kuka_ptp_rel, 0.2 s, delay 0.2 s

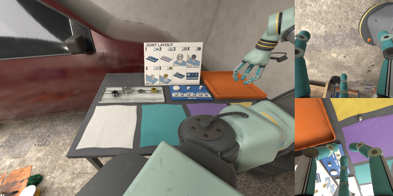R joints 70 131 -64 76 -125 128 0, -14 -740 188, 0 0 -100, 12 99 0, 27, tips 0 -21 147, 19 11 147, -19 11 147. L joints -14 113 25 123 -98 104 -83, 336 391 170, 0 0 -100, 0 -100 0, 142, tips 0 82 147, 71 -41 147, -71 -41 147. Torso joints 245. Base. Head -52 42. Camera 73 -67 488, 46 -58 -67, -79 -62 0

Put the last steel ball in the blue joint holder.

R: PTP_REL {A1 4.11, A2 2.27, A3 -2.93, A4 3.33, A5 -1.77, A6 -0.48, A7 7.73}
R: GRIP(27.9)
